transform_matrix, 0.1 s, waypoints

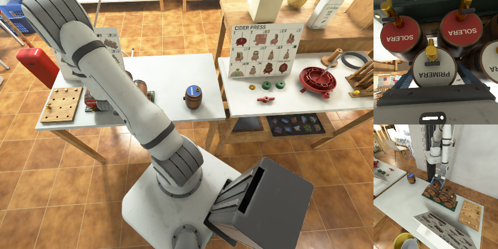R 592 -203 159, 54 -66 -52, 78 63 1, 108. Base. Head -55 61. Camera -39 96 833, 28 -40 -87, -82 -57 0
matrix: -0.320 0.776 0.543 0.592 0.410 0.631 -0.659 -0.203 -0.854 0.012 -0.520 0.159; gripper: 0.108
base: 0.000 0.000 0.000
head: -0.960 1.064

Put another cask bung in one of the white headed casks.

matrix: -0.324 0.775 0.543 0.581 0.410 0.632 -0.658 -0.190 -0.853 0.010 -0.522 0.168
head: -0.956 1.062
